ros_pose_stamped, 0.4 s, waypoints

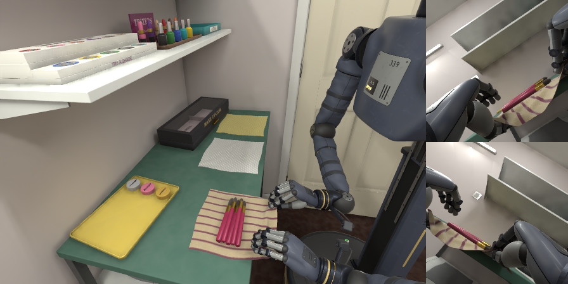R 394 90 476, 90 3 -44, 44 1 90, 0, tips 15 41 125, 21 50 126, 4 48 125, -13 47 122, -28 49 110. L 447 237 478, 83 -34 -44, -41 17 -90, 43, tips 15 -18 124, 21 -76 126, 4 -75 126, -12 -76 121, -27 -78 110. Base. Camera 524 623 1021, 8 -86 -50, -100 -6 -6
right_pose: {position: {x: 0.3935, y: 0.0900, z: 0.4765}, orientation: {x: 0.591, y: 0.608, z: 0.382, w: 0.368}}
right_gripper: {position: 0.0000}
right_thumb: {thumb_x: 0.0148, thumb_y: 0.0409, thumb_z: 0.1249}
right_index: {index_x: 0.0214, index_y: 0.0502, index_z: 0.1256}
right_middle: {middle_x: 0.0043, middle_y: 0.0476, middle_z: 0.1255}
right_ring: {ring_x: -0.0127, ring_y: 0.0468, ring_z: 0.1215}
right_little: {little_x: -0.0276, little_y: 0.0491, little_z: 0.1096}
left_pose: {position: {x: 0.4473, y: 0.2366, z: 0.4783}, orientation: {x: -0.473, y: 0.704, z: -0.440, w: 0.296}}
left_gripper: {position: 0.0427}
left_thumb: {thumb_x: 0.0152, thumb_y: -0.0178, thumb_z: 0.1242}
left_index: {index_x: 0.0209, index_y: -0.0756, index_z: 0.1258}
left_middle: {middle_x: 0.0038, middle_y: -0.0753, middle_z: 0.1255}
left_ring: {ring_x: -0.0124, ring_y: -0.0756, ring_z: 0.1214}
left_little: {little_x: -0.0273, little_y: -0.0783, little_z: 0.1096}
base: {forward: 0.0000, left: 0.0000, turn_left: 0.000}

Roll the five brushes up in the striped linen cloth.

right_gripper: {position: 0.0005}
right_thumb: {thumb_x: 0.0171, thumb_y: 0.0632, thumb_z: 0.1157}
right_index: {index_x: 0.0202, index_y: 0.0377, index_z: 0.1204}
right_middle: {middle_x: 0.0047, middle_y: 0.0416, middle_z: 0.1224}
right_ring: {ring_x: -0.0127, ring_y: 0.0474, ring_z: 0.1215}
right_little: {little_x: -0.0275, little_y: 0.0491, little_z: 0.1096}
left_pose: {position: {x: 0.4445, y: 0.2382, z: 0.4759}, orientation: {x: -0.475, y: 0.705, z: -0.438, w: 0.291}}
left_gripper: {position: 0.0276}
left_thumb: {thumb_x: 0.0153, thumb_y: -0.0249, thumb_z: 0.1243}
left_index: {index_x: 0.0209, index_y: -0.0644, index_z: 0.1258}
left_middle: {middle_x: 0.0038, middle_y: -0.0658, middle_z: 0.1256}
left_ring: {ring_x: -0.0124, ring_y: -0.0671, ring_z: 0.1214}
left_little: {little_x: -0.0274, little_y: -0.0731, little_z: 0.1096}
